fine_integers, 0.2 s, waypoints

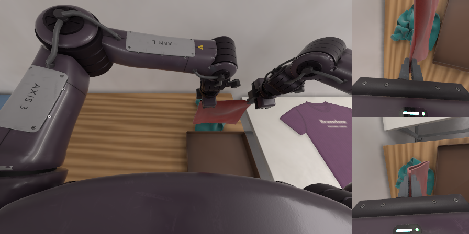R 483 -350 291, 38 -11 -92, -93 -4 -38, 4. L 486 -139 291, 38 -12 -92, -92 -4 -38, 5. Base. Head 0 57. Camera 126 -4 714, 54 0 -84, 0 -100 0
48271,-35001,29058,-20716,20377,-5290,449,48612,-13895,29150,-20702,20406,-5378,530,0,0,0,17,10001

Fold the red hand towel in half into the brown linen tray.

48276,-34959,29080,-20716,20356,-5312,0,48614,-13864,29160,-20690,20398,-5398,435,-1,12,0,15,9995
